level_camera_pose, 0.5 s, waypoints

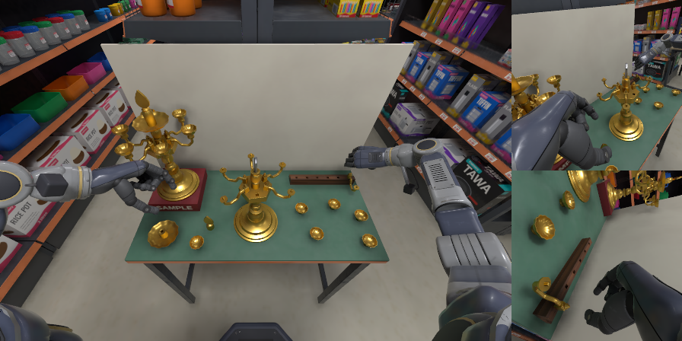R 371 557 546, -2 79 61, -100 -5 3, 15, tips 15 26 125, 15 68 125, 7 44 74, -10 41 66, -22 39 60. L -212 381 273, 52 85 -6, -40 18 -90, 32, tips 15 -14 124, 15 -79 125, 6 -43 74, -10 -40 66, -21 -39 59. Base. Head 0 47. Camera 672, 0 73 68, 100 0 0
R593639387498579561400495503015t500500500i500500500m500500500r500500500l500500500 L447595318552585494460518410032t500500500i500500500m500500500r500500500l500500500 B500500500 E500500

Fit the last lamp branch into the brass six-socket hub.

R596649388496579562400496498015t500499500m500500499 Ll500500499
